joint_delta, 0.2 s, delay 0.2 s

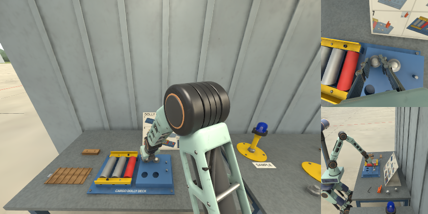R joints -24 25 1 121 -1 5 1, 521 226 69, 44 21 -87, 42 -91 0, 31. Torso joints 302. Base. Camera 8 133 665, 91 0 -41, 0 -100 0

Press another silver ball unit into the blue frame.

R495514494492499501502469 T498 B500500500
